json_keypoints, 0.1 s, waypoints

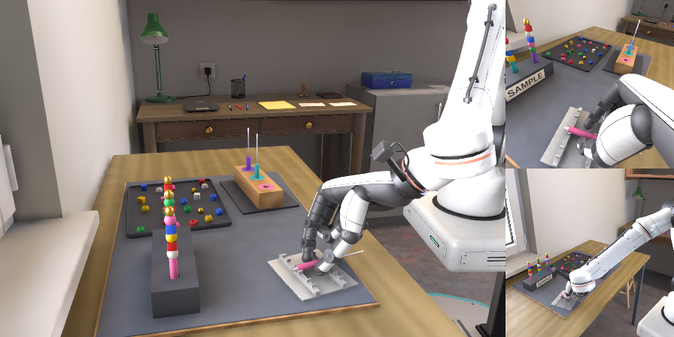R 502 338 36, 43 19 -88, 40 -92 0, 7, tips 21 46 176, 22 87 178, 9 62 105, -14 57 94, -31 56 85. Base. Camera 623 981 427, -2 -94 -33, -100 2 0
{"arm": {"points": [450.6, 315.0, 142.3, 496.9, 349.8, 36.4, 507.7, 325.2, 36.5], "thumb": [21.2, 46.3, 176.4], "index": [22.3, 87.0, 178.4], "middle": [8.8, 62.0, 105.5], "ring": [-14.1, 56.7, 94.0], "little": [-30.6, 55.7, 84.7]}, "base": [0.0, 0.0, 0.000]}

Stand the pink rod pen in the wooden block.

{"arm": {"points": [450.7, 315.6, 142.7, 498.3, 346.9, 36.6, 506.2, 328.3, 36.6], "thumb": [21.2, 50.3, 176.4], "index": [22.3, 80.0, 178.5], "middle": [8.9, 62.0, 105.6], "ring": [-14.3, 57.5, 92.6], "little": [-30.3, 55.7, 84.9]}, "base": [-0.5, 0.0, 0.000]}
